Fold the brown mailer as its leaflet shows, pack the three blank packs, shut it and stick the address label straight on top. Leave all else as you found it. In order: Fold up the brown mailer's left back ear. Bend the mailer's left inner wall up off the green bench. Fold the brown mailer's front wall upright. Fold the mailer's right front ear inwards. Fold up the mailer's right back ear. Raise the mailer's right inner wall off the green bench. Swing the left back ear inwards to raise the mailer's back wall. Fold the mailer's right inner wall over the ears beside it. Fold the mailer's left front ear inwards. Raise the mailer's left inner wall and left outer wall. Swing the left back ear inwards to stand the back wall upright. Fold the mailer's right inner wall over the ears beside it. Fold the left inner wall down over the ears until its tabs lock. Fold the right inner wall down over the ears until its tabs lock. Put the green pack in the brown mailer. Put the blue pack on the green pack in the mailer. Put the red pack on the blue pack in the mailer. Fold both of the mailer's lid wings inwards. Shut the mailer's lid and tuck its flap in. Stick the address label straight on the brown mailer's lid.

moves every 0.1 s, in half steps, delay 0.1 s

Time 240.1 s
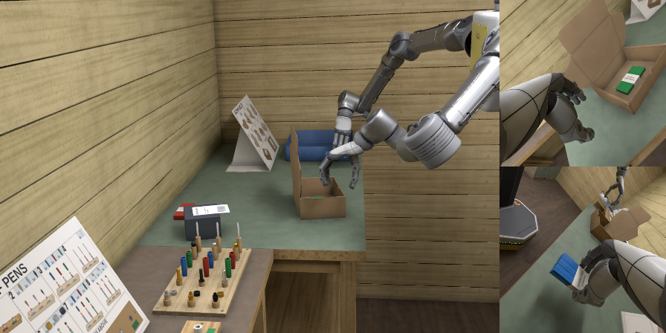C516 R589656856479598500479495402043t514521634i525580635m507581635r488577631e655548849 L564638691492600504592509462061t512488634i525411635m507410635r489410631e604584591

R470468426497536499500t501525494
R464488407497538499500t501525494i499485497
R462492401497536499500t501525494
R461492399497536499500t501525494r500500501
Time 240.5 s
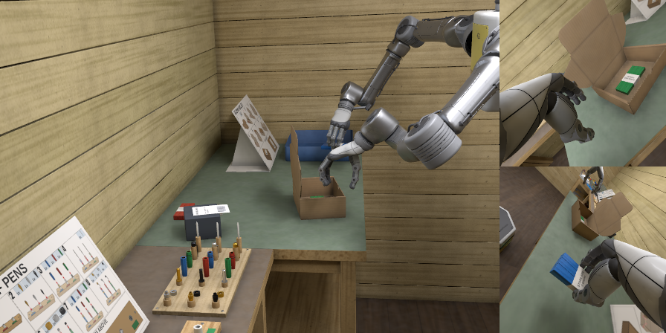C516 R583647842480598503455494411043t514521634i525580635m506581635r488577631e661537852 L564638691492600504592509462061t512488634i525411635m507410635r489410631e604584591

R461492401496538500500t501525494
R461494401496538501500t501525494r500499500
R461494401498538501500t501525494r500498500
R463494401499536498500t501524494
